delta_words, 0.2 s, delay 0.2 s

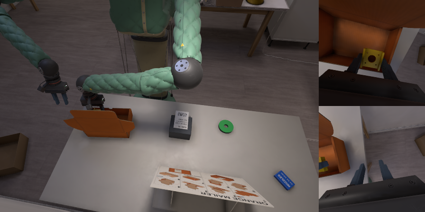R -572 815 597, -2 94 -34, -100 0 5, 40. L -370 852 551, 0 99 -14, -100 0 5, 54. Base. Camera 959, -2 82 57, 100 3 0

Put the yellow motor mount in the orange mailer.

R right 0 L down 64 near 10 ccw 1 close 4 B500500500
